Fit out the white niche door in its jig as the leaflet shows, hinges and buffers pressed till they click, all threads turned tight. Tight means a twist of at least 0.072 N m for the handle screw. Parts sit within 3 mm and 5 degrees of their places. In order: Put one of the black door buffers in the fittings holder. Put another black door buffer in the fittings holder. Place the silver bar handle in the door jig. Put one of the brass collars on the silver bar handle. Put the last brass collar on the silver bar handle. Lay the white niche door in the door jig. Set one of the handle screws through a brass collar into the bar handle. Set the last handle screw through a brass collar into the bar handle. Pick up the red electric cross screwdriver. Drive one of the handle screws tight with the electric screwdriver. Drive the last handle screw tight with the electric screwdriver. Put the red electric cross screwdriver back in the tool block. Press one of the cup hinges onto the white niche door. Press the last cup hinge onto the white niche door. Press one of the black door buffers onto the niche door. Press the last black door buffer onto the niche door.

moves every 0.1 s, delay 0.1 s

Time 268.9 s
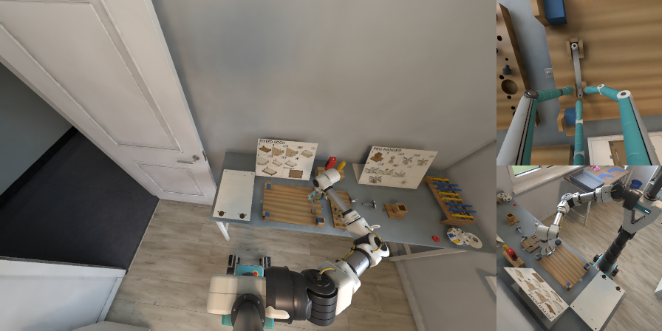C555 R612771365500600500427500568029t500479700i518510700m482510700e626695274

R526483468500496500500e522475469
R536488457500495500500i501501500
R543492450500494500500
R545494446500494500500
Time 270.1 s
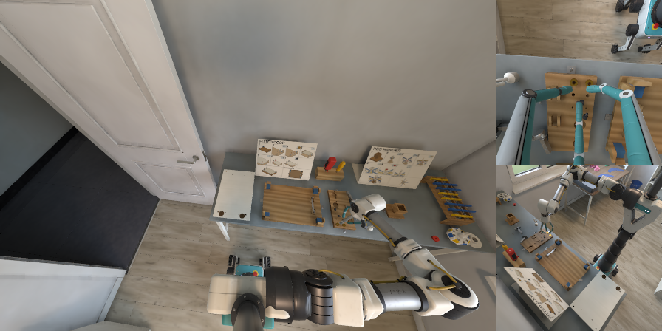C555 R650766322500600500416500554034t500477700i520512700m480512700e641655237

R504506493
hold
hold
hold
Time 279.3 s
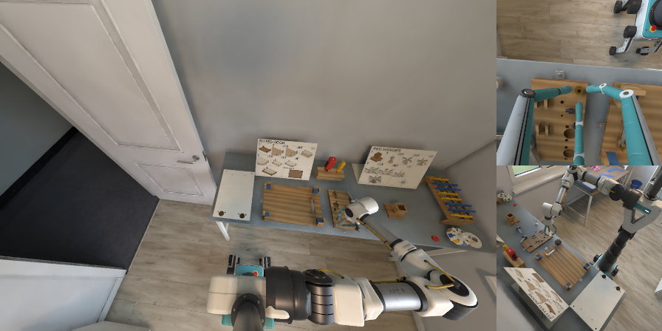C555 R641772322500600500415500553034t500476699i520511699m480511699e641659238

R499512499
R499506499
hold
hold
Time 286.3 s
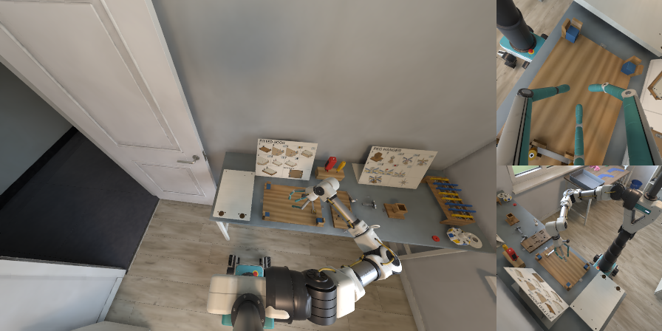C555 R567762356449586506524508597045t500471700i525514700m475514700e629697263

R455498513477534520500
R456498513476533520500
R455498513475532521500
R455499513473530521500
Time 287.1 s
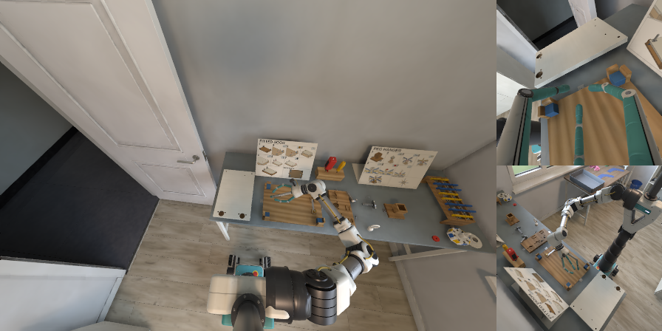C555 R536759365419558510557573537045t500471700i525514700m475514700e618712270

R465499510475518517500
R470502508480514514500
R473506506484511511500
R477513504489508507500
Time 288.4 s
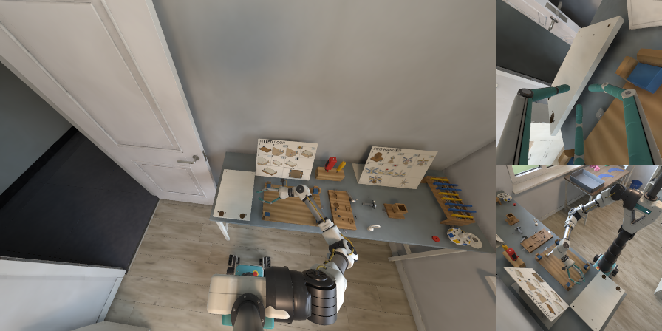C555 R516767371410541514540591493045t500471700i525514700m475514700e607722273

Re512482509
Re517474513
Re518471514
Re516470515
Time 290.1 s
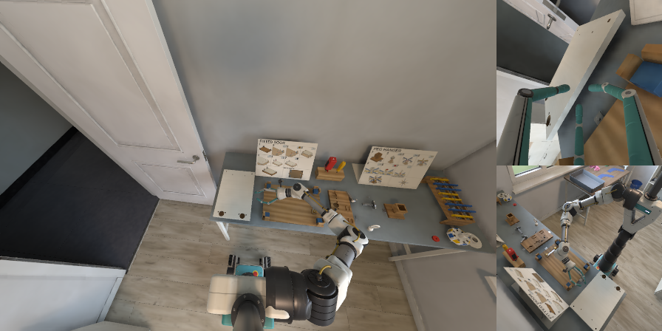C555 R512772372409540514540592494045t500471700i525514700m475514700e612708285

R474511503501500507500
R472508503501500508500
R472505503502500509500e477520505
R471503503502500509500e477519505
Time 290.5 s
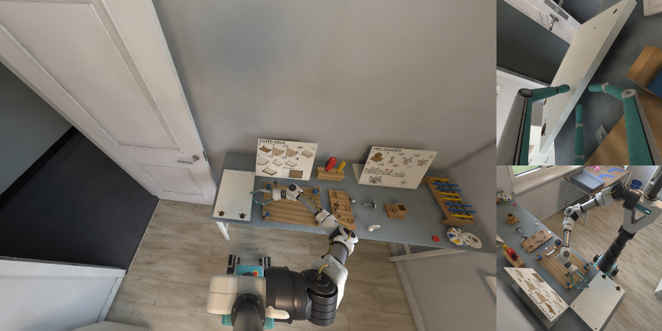C555 R503775373406533514532595495045t500471700i525514700m475514700e605715287

R471502503502500509500e476518505
R471501503502500509500
R471500503501501508500
R471500503501501506500
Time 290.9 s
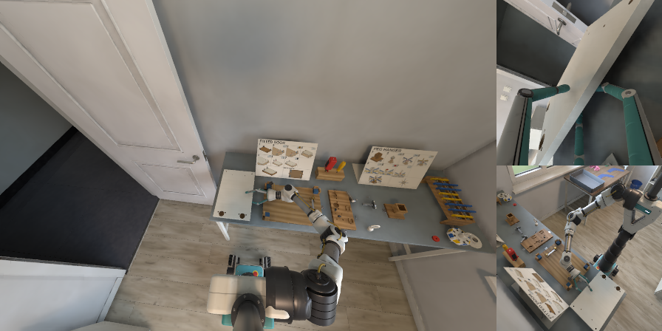C555 R495776374404523514523597497045t500471700i525514700m475514700e599719288

R471500503501500505500
R471500504
R472501503500500503500
R474501503
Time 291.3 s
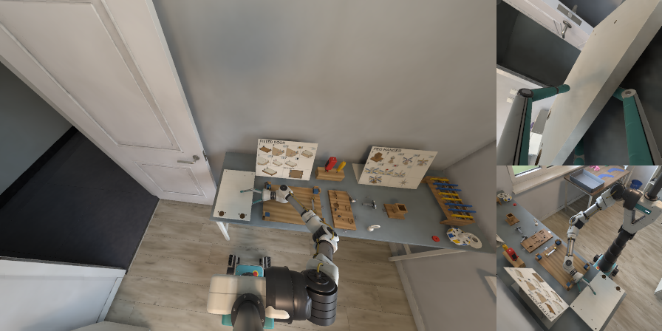C555 R484776376402517515516599498045t500471700i525514700m475514700e589724290

R479501502500500502500
R483500501501500502500
R489500500
R494499500
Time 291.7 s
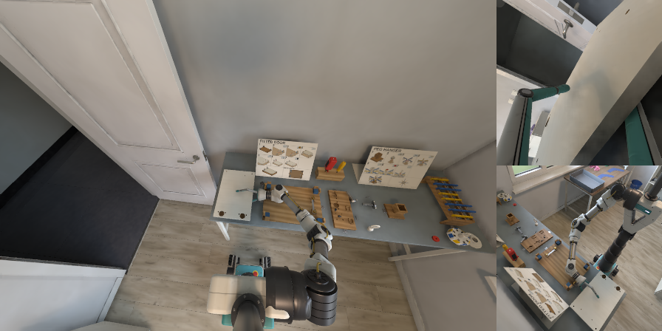C555 R478776377402514515514599498044t500471700i525514700m475513700e585726292

hold
R497499499m500502500
Rt500504500i497499500m503500500
Rt500506500i495498500m505499500
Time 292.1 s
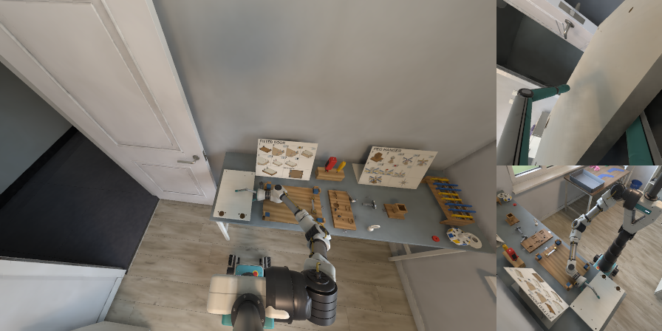C555 R477776377402513515513599498043t500472700i524513700m475513699e584727292

Rt500506500i495498500
Rt500506500i495497500m504499500
Rt500506500i495497500m504498500
Rt500501500i495497500m504498500
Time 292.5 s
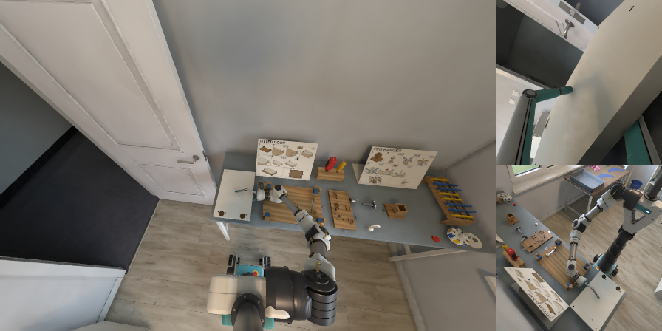C555 R477776377402513515513599498030t500479700i518510700m481511699e584727292

Ri495497500m504498500
Rt500500499i495497500m504498500
Ri495497499m504497500
Ri495497499m504497500
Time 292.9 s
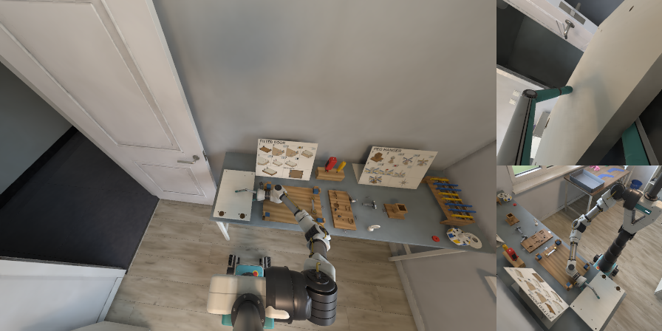C555 R477776377402513515513599498023t500478700i512507700m485509699e584727291

Ri495497500m504497500
Rm504497500
Ri496497500m504497500
Ri495496500m504497500
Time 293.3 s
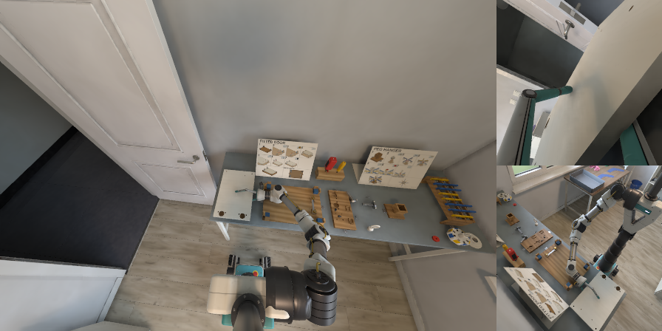C555 R477776377402512515512599498016t500477700i508506700m490506700e584727291

Rm504497500
Ri495496499m505497500
Rt500501500m505497500
Rm505496500
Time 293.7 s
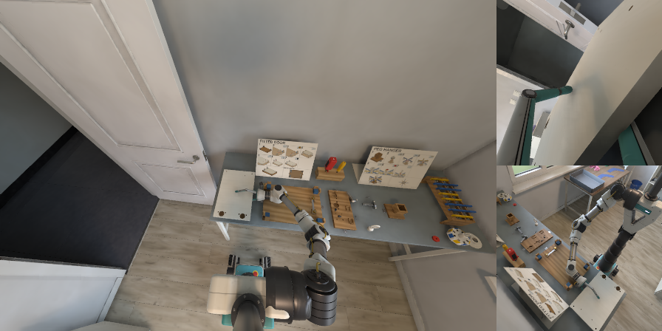C555 R477776377402512515512599498012t500477700i505505701m494505701e584727291

Rt500518494i478486488m521487489
Rt500535486i459474473m540476474
Rt500547477i446467457m552468458
Rm551469459
Rm551469459
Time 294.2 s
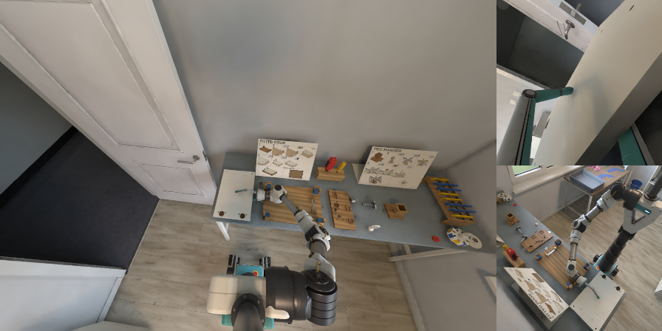C555 R477776377402512515512599499006t500481698i503504699m497504699e584727291

Rt500544479
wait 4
R501500500
hold
hold
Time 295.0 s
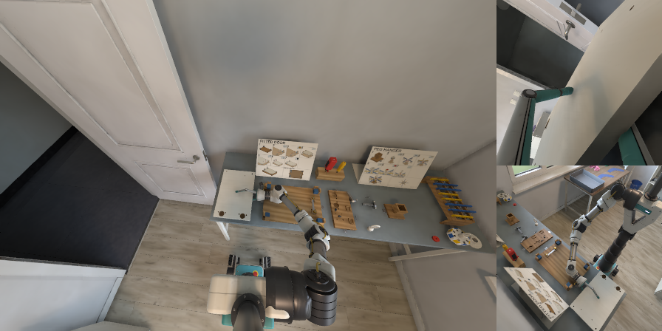C555 R477776377402512515512599499006t500481698i503504699m497504699e584727291

hold
hold
R500492499
R500485499
R500477499e517488502
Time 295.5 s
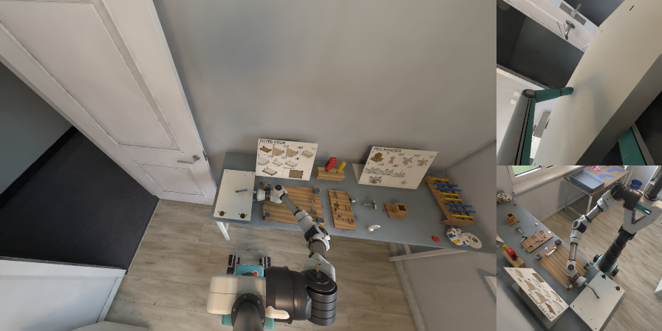C555 R477776377402512515512599499007t500481698i503504699m497504699e585727291

R499471499e518487503
R499468499500501500500e518487502
R502468497
R512472494500504500500
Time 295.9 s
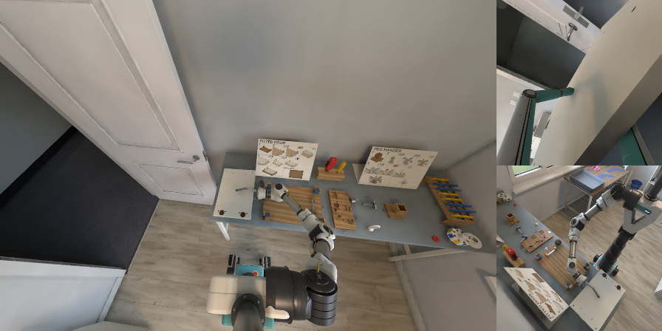C556 R477768377402514515514599498007t500483697i502506699m497505699e591723291

R523478489501508501500
R536485484501513501500
R546490479501516501500
R551492478501519501500
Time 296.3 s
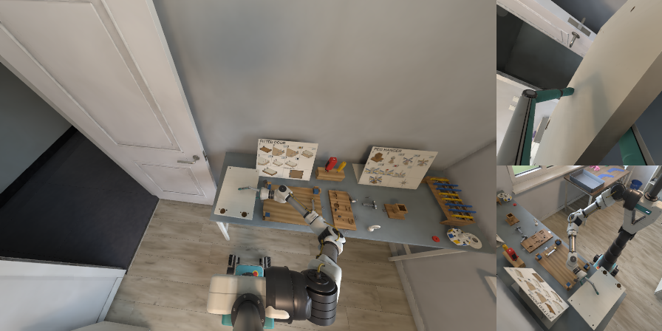C556 R486762374404514525513599497007t500483697i502505699m497505699e604720281

R552493477501520501500
R548494478501521501500
R544495480501521501500
R539496482501521501500
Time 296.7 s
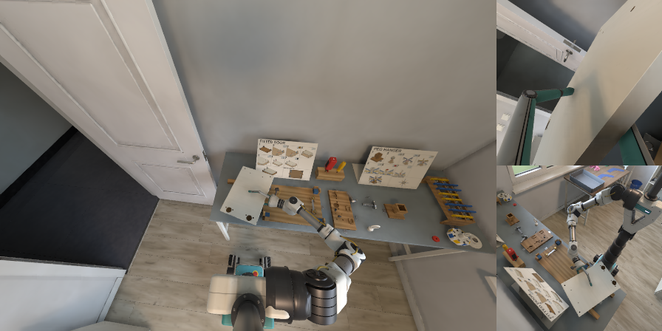C555 R503761369413513547512599495007t500483697i502506699m496505699e616717263

R535496485501521501500
R532496486501521501500
R530497487501521500500
R530497487501521500500
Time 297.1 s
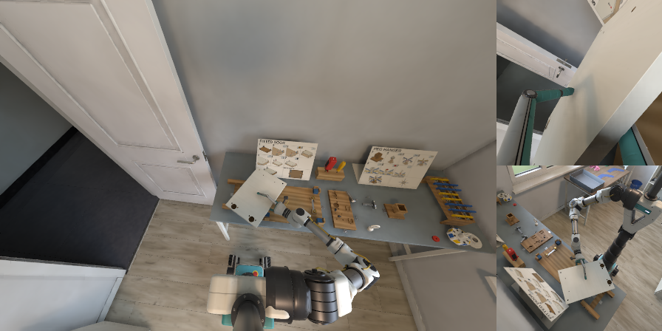C555 R516761366427512567510599492007t500483697i502506699m497505699e620717247

R530497487501521500500
R530497488501521501500
R530497488501521501500
R530497488502521501500
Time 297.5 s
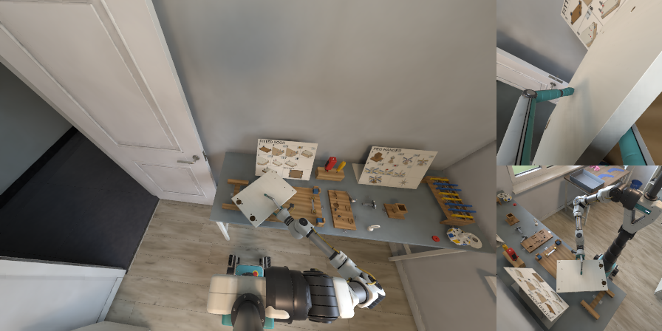C555 R528761363445512583507599491007t500483697i502506699m496505699e618720232

R531497489502522500500
R531497489502522500500
R532496490501522500500
R533497490501522500500
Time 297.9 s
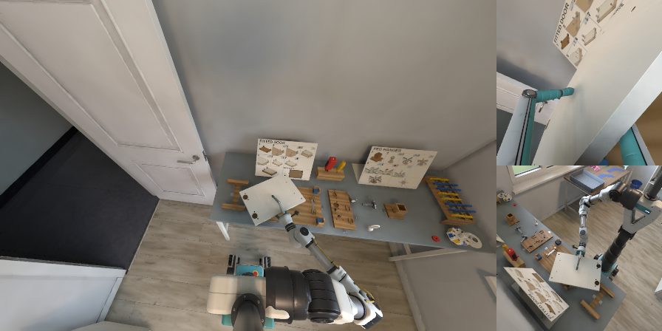C555 R540761361467511594505599490007t500483697i502506699m496505699e610726217

R533497490501522501500
R535499490501521500500
R536501491502520500500
R535503492501517500500
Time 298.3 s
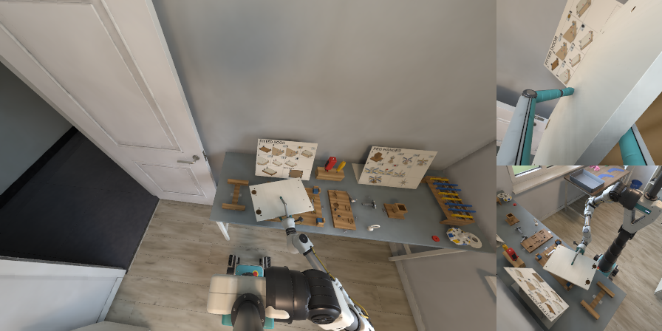C555 R552761358488511599502599490007t500483697i502506699m496505699e602729209

R533505493501515500500
R531506493501512500500
R530508494501511500500
R525507494501508500500
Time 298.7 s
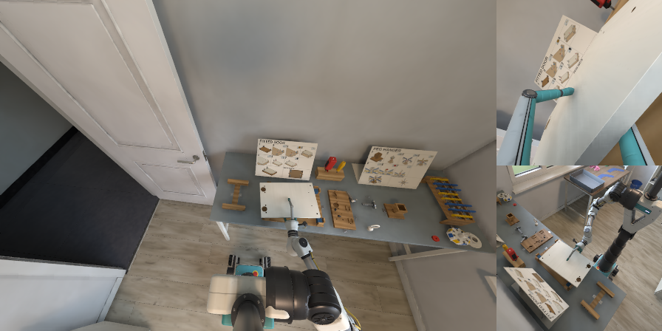C555 R567764356507510599500599490007t500483697i502506699m496505699e591733200

R519504496501506500500
R511501497
hold
hold
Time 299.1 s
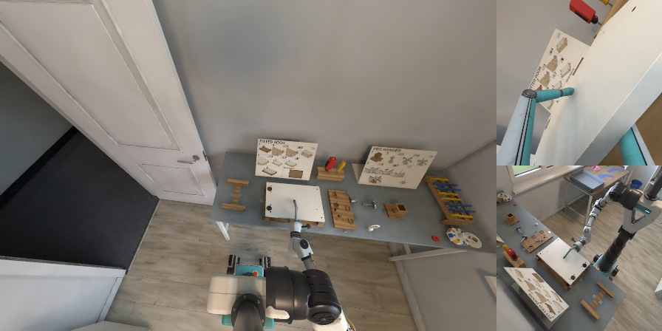C555 R574766355514510599499600490007t500483697i502506699m497506699e588734198

R499497499
hold
hold
hold
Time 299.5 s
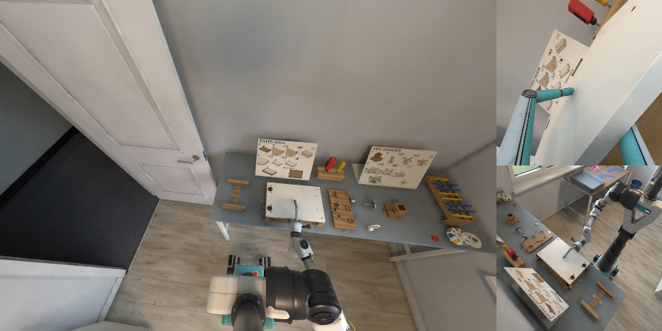C555 R574767355514510599499600490007t500483697i502506699m496505699e588734198

Ri448465458
R497495499
hold
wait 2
R499500502501501500500
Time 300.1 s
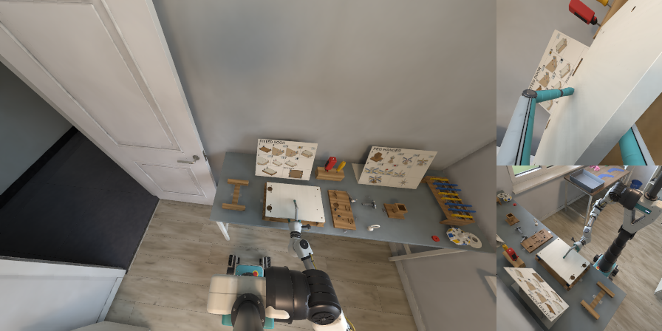C555 R574766355514510599499600490007t500483697i502506699m497505699e588734198

R500503505501501499500
R500506506500501499500
R499507505500501499500
R499508502
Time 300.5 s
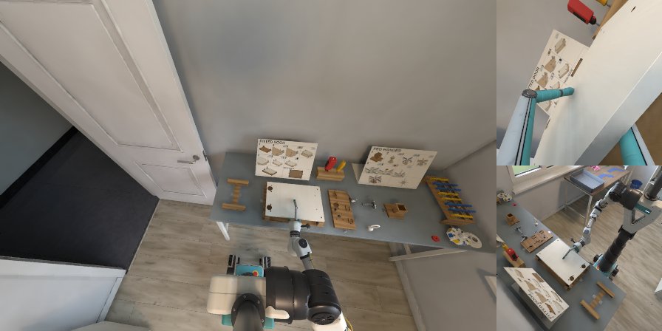C555 R574769357515509598500600490007t500483697i502505699m497505699e586736200

R499508500
R499506499
R499504499
R499503499
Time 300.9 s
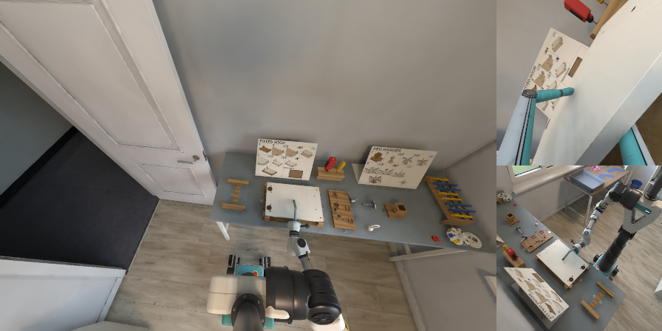C555 R574772357515510598500600490007t500483697i502506699m496505699e582738200

R499501499
hold
R499500499t500532486i459472471m541474472
Rt500511496i485490493m515490493
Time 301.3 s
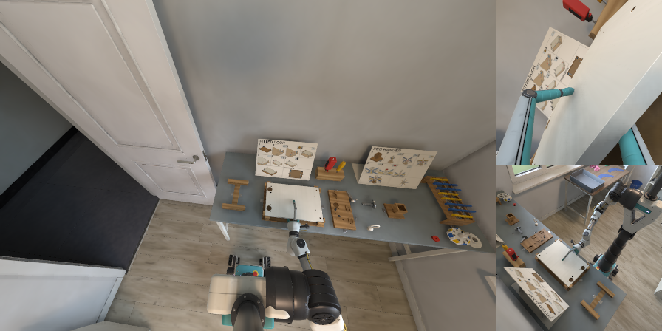C555 R574773357515509598500600491007t500482697i503505699m496505699e581738200

Rt500499500i500500501m500500501
Rt500499500i501501500m499501500
Rt500499500i501500500m499500500
Rt500498500i501500499m499500499
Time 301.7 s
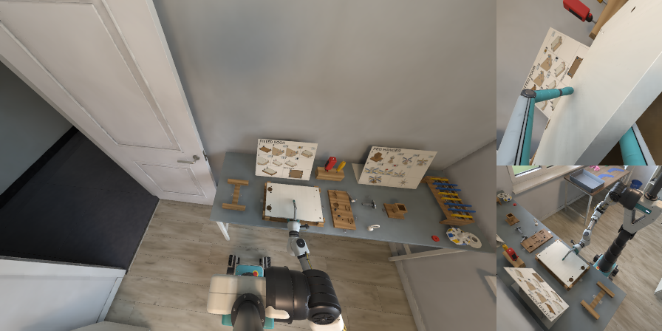C555 R574773358515509598500600491013t500480697i505508700m494508700e581738200

Rt500494500i506501499m495501499
Rt500489501i516505499m485505499
Rt500492502i520506499m484505499
Ri511504500m490503500
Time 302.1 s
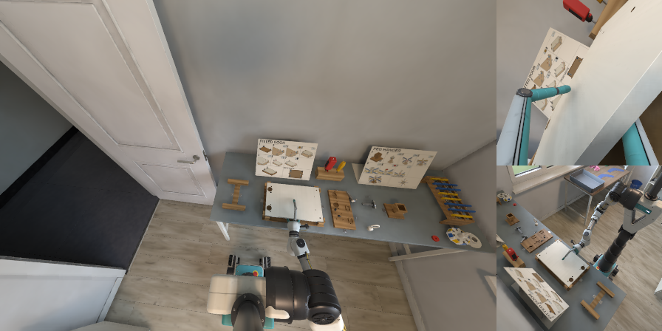C555 R575773358516509598500600491037t500470699i519512699m481511699e581738201

Rt500501501i502500500
Rt500503500m499502500
Rt500504500i498499500
Rt500504500
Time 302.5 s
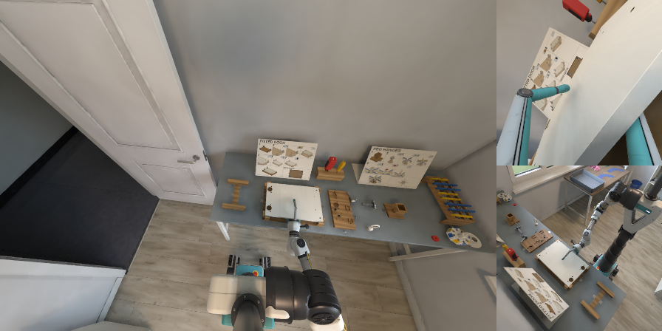C555 R575773358516509598500600490038t500472699i521512699m478511699e582738201

Rt500503500
Rt500502500
Rm500503500
R498499495m500503501
R496499487
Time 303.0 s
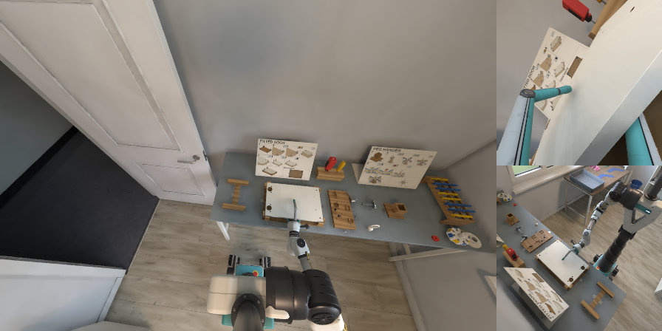C555 R575773357516510598500600490036t500476699i521512699m478512699e582738200

R495499474
R493499460m500503500
R491499449
R490499443m500503500e460479446
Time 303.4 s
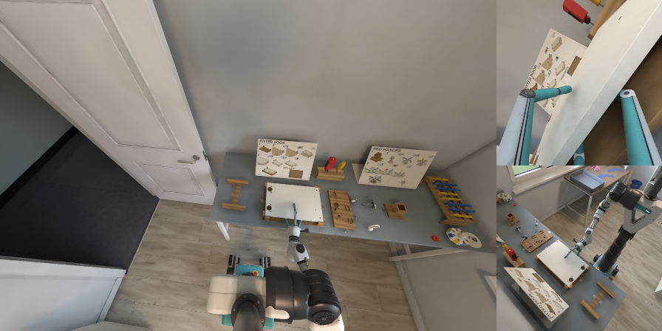C555 R573773346515510598499600490036t500476699i521512699m479512700e575735190

R490499441e466474448
R491499441m500503500e484468454
R495490448e498465461
R503475459501501499500e504465466
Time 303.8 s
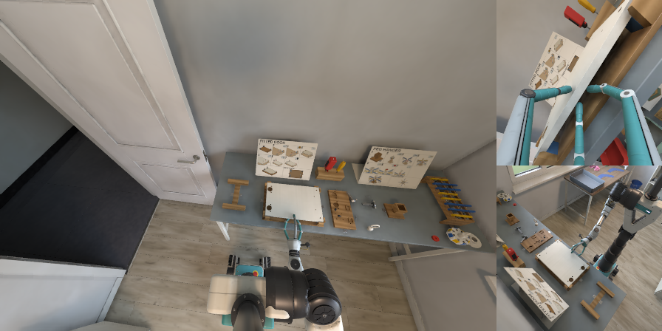C555 R570773327515510598500599490037t500476699i521512699m479515700e568725174

R517463472501507499500m500498499e490471470
R532459480500516500500e471482476
R542460485500524500500m500498500e462492484
R548463487500529500500
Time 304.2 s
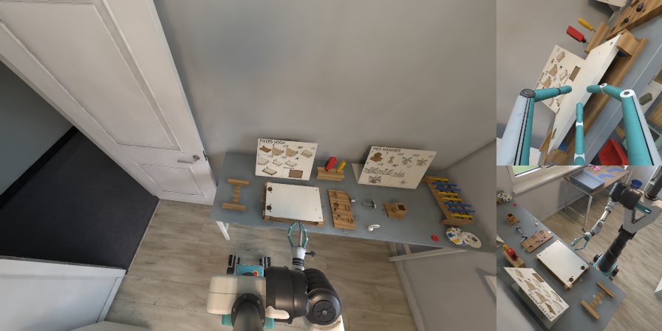C555 R580761319529510595498600490036t500476699i521512699m479513699e561717165

R548468488500529499500
R543473490500526500500
R534480493500521500500e465513509
R523486496500515500500e438514512
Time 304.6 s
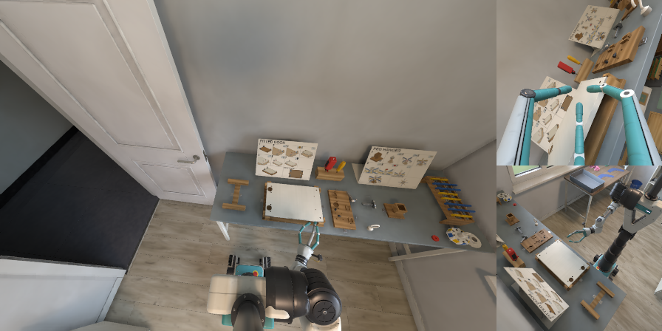C555 R597751314556510582496600491036t500476699i521512699m479513700e552720166

R513491497500509500500e430511513
R505494498
hold
hold
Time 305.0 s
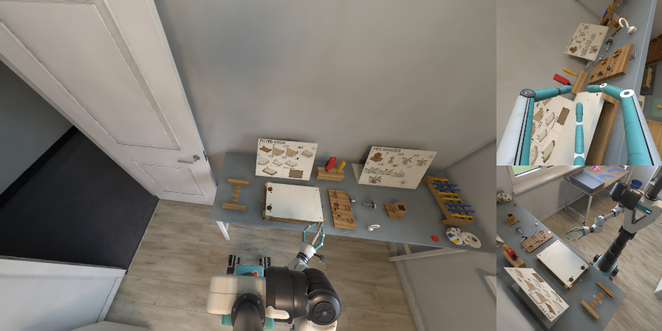C555 R601749313562510578495600491036t500476699i521512699m479513700e536722169

hold
hold
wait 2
R499500502
R499501502
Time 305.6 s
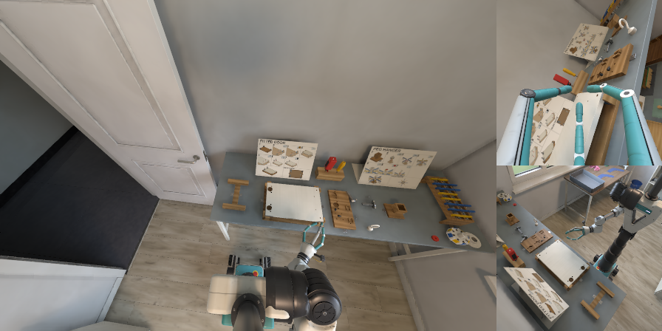C555 R601749313562510577495600492036t500476699i521512699m479513700e535723169

hold
hold
hold
hold
R498500502500500499500
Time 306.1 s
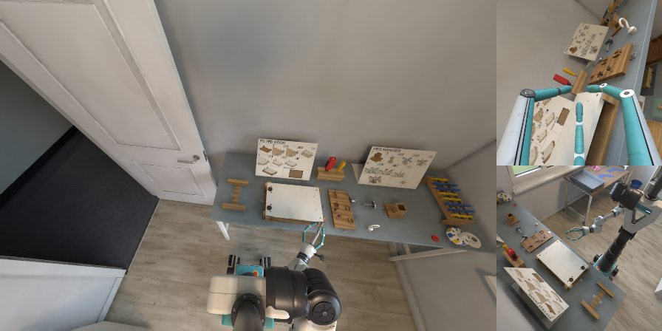C555 R601750313562510578495600492036t500476699i521512699m479513700e534723169

R498500504
R497501507499499498500
R496503511498498497500
R495504515498497496500e517509507
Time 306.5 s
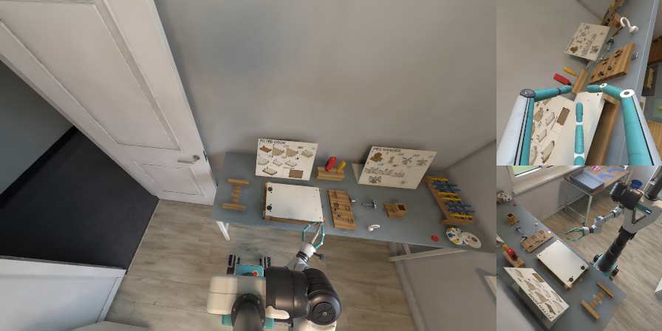C555 R601750315562509578497600491036t500476699i521512699m479513700e535724171

R494505520497496494500e522512509
R493505524497495493500e527514512
R492506528496494492500e530516515
R492506531496493490500e534517518
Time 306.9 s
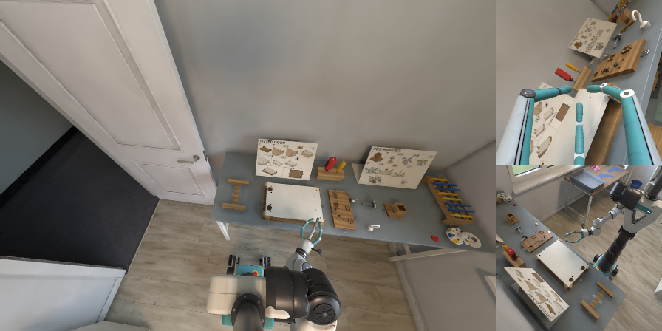C555 R598752322558507581505599488036t500476699i521512699m479513700e542729174

R491506535495493488500e538518522
R491506538495493486500e542518526
R491505541494492484500e546517530
R492504543494492481500e549516533
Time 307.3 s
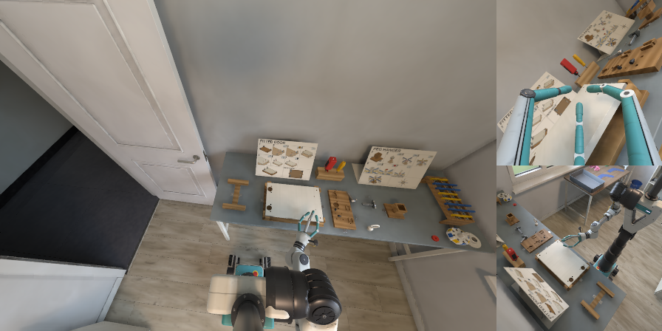C555 R595754335552503585521596483036t500476699i521512699m479513700e554735182

R494502545494492478500e552514537
R496499547494492476500e555512541
R498496549494491474500e558507544
R499492550495490472500e560502545
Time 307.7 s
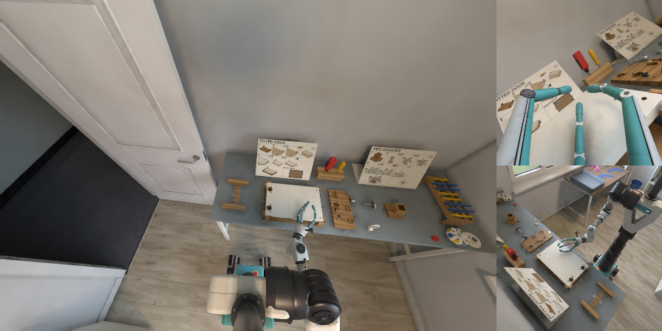C555 R593754348546497589544588480036t500476699i521512699m479512700e567739192

R500489550495489470500e562496546
R499485550496487469500e562490546
R496481549497483469500e562483544
R490478546498479470500e563476541
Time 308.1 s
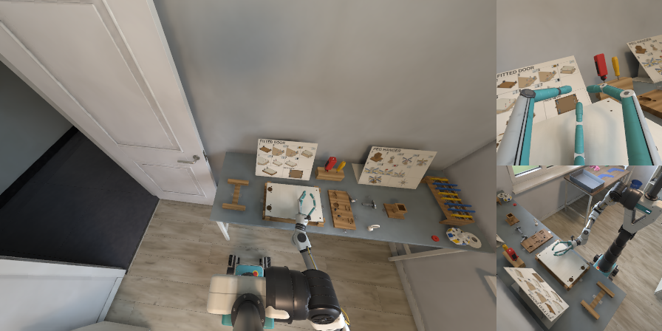C555 R592750365531489594573567484036t500476699i521512699m479512700e586739207

R483477541497474472500e563468538
R475479535495470473500e562461534
R469483526492466474500e560453531
R465487514489463475500e557447528
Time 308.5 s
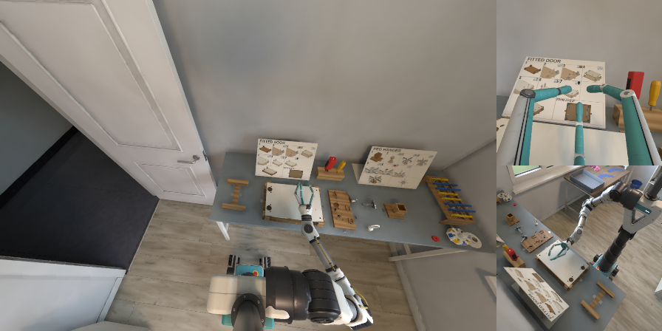C555 R582742380493489599593536511036t500476699i521512699m479512700e611726223

R466492502487461475500e554442526
R470496490485461475500e549438524
R477500480483462475500e543436522
R486501470481463474500e536435520
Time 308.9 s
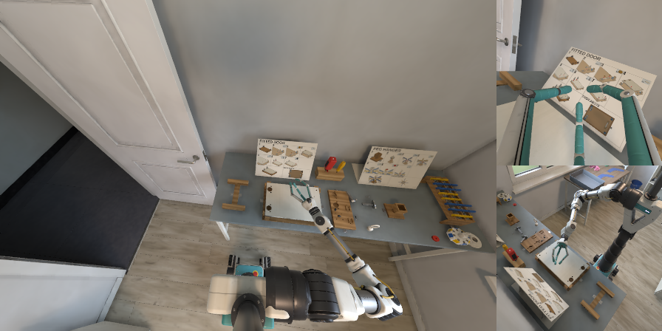C555 R570743378451513586587514547036t500476699i521512699m479512700e629704232

R493502461479464473500e531433519
R502502452477465471500e526431519
R508502447476467471500e520435519
R511501449477473472500e513447516
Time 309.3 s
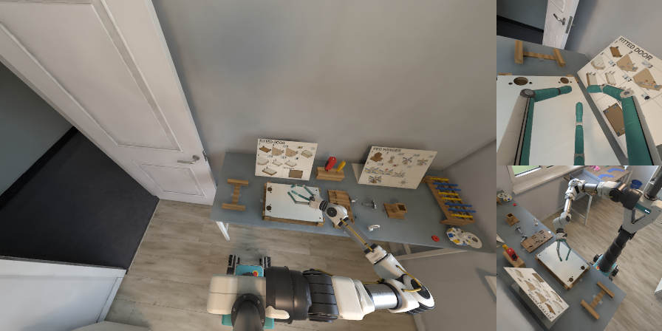C555 R567747362433550554565505576036t500476699i521512699m479512700e638681238

R511501458480480475500e507464514
R510501468484486478500e503479512
R508500477488491480500e502486509
R509499484491494481500e501491508
